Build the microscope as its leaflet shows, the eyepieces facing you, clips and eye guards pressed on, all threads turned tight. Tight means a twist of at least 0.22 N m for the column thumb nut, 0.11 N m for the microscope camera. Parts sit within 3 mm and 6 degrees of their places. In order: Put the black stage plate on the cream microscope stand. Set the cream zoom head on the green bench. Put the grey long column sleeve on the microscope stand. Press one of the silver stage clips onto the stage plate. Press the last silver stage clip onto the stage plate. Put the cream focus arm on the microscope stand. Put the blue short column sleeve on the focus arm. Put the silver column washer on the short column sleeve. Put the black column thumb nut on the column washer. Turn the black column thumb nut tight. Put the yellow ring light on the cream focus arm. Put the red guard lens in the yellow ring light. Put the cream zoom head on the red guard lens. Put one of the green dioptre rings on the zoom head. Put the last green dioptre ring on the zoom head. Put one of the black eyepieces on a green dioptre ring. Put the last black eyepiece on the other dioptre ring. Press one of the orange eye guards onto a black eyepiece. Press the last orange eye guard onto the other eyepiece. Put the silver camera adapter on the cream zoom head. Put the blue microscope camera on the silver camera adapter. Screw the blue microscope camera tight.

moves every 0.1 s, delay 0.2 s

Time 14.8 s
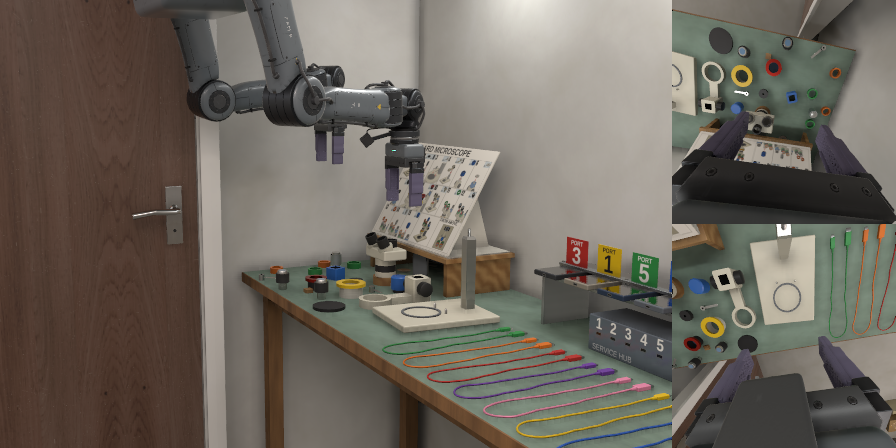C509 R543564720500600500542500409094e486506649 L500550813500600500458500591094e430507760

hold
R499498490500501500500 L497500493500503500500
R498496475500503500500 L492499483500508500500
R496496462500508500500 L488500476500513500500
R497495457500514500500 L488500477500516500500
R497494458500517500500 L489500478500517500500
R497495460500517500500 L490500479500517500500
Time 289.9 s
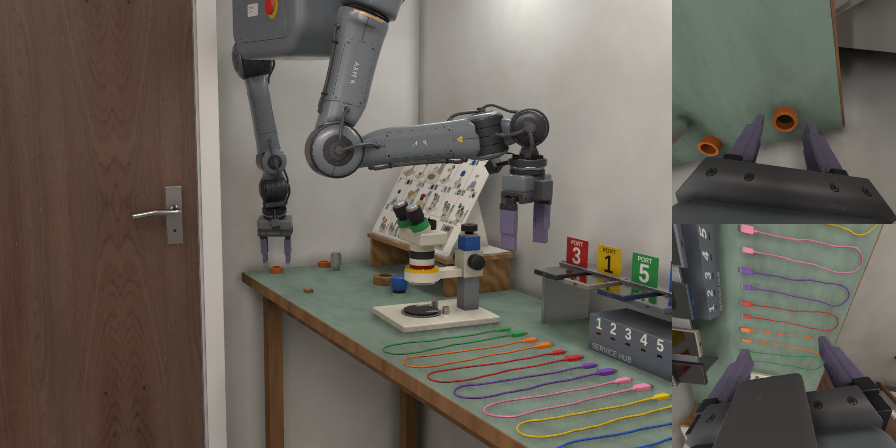C509 R593573637500600500429500430094e504528628 L462624845502599517400500509055e449481821

L499507502
L498515503
L499516502e503518491
L500513502e501515492
hold
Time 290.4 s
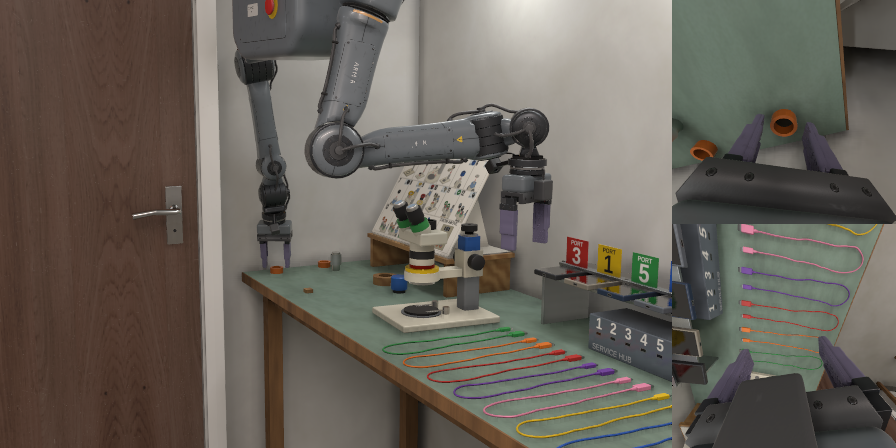C509 R593573637500600500429500430094e504528628 L461628846502599517400500509055e451485820

hold
L501500501
hold
L500500499
hold
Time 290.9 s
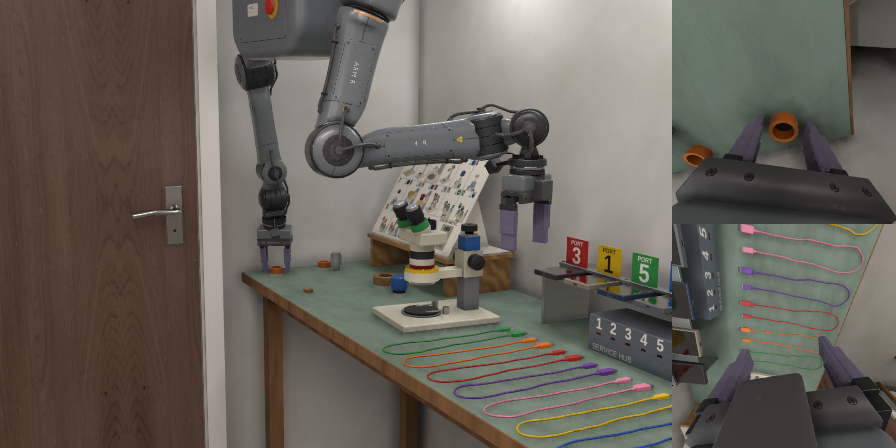C509 R593573637500600500429500430094e504528628 L461631847502599517400500509055e451489818

L500500500500500500460
L500500500500500500460
L500500500500500500460
hold
L500500500500500500460
L500500500500500500490
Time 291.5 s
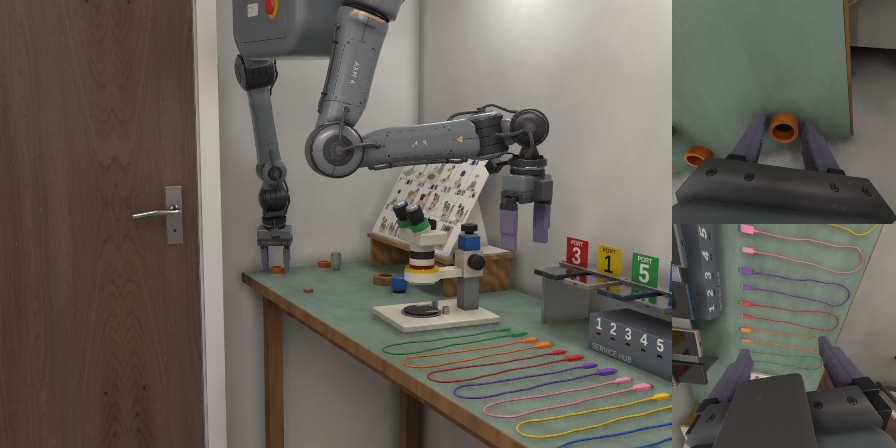C509 R593573637500600500429500430094e504528628 L461631846502599517400500509043e451489818

L500498500500500500490
L501488499500500500490
L503476496
L509469486500502501500
L516468473500504501500
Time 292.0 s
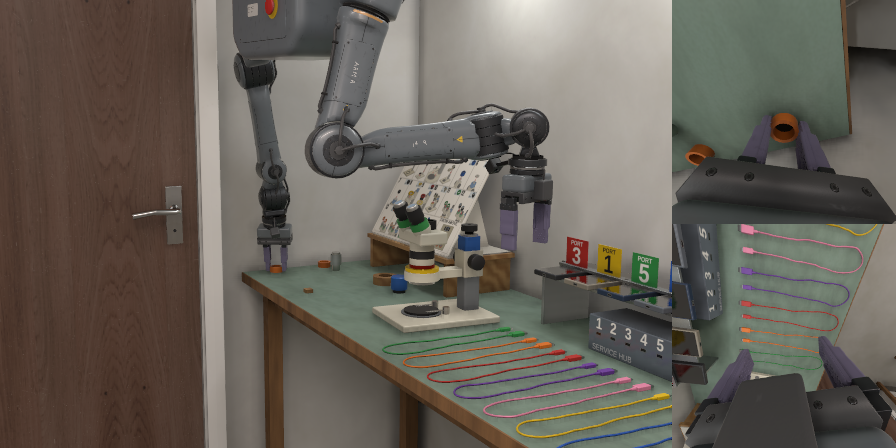C509 R593573636500600500429500430094e504528628 L462629846502599517400500509036e450486819

L521470464500506501500
L523473460500508501500
L525475459500510502500
L525476458500512502500
L525477458500512502500e503493503
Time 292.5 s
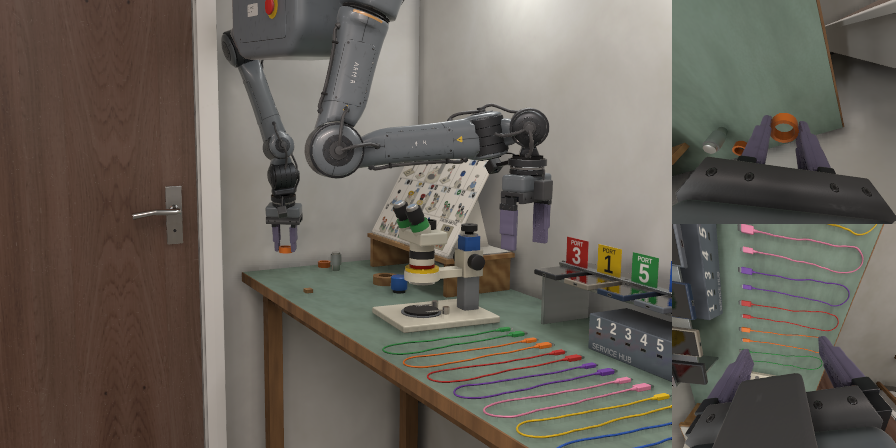C509 R593573637500600500429500430094e504528628 L470612831502598518402498518036e442472823

L525478457500512502500
L526478457500512502500
L525478457500512502500
L526478458500512501500
L526478458500512499500
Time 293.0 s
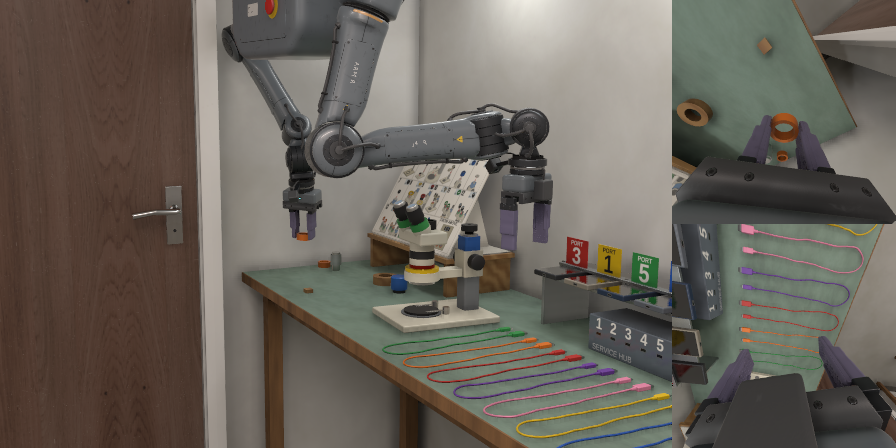C509 R593573637500600500429500430094e504528628 L484599808502598518408495540036e444469824

L527478458501512496500e515508501
L527478458502512493500e515508501
L528477458503512492500
L527477458503512492500
L528477458503513492500
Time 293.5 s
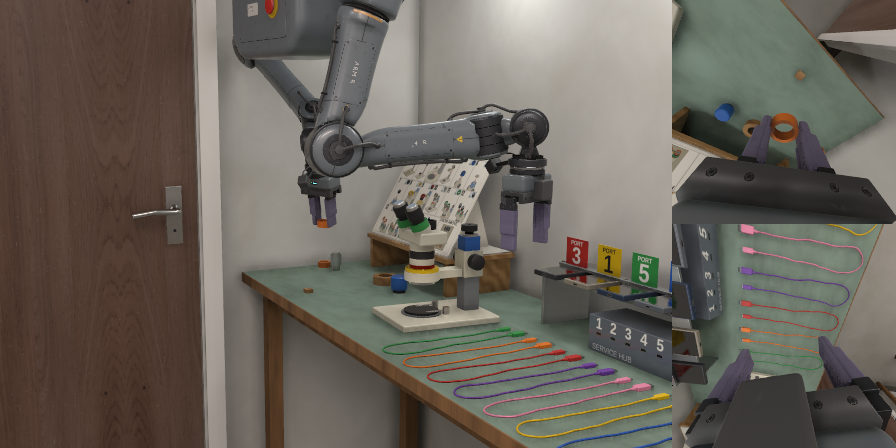C509 R593573637500600500429500430094e504528628 L499586784511598518420498560036e451473825

L528477458504513492500e527518494
L528477458505512493500e532524493
L528477458505512493500e527531487
L527477458505512492500e522534481
L527476458505511492500e522534478
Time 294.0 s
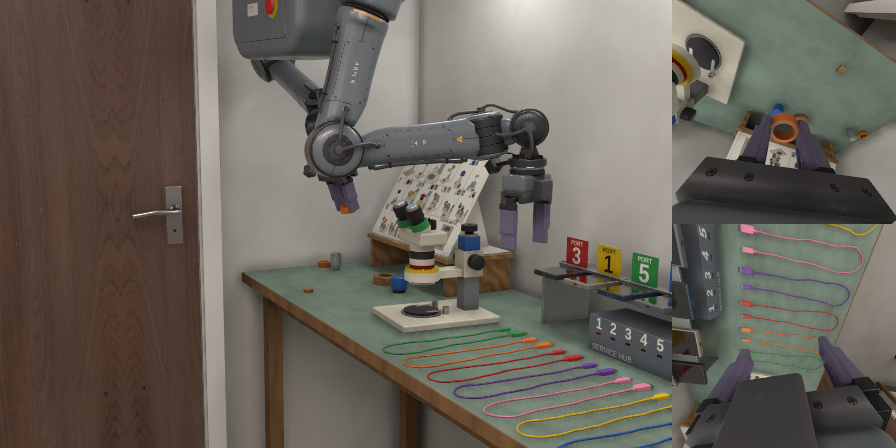C509 R593573637500600500429500430094e504528628 L514573761530593520437503578036e464483822

L529476458506511493500e526532475
L528478457506510493500e530531472
L527480457505509494500e531531468
L526483459504507495500e527529466
L521494467503504497500e525520471
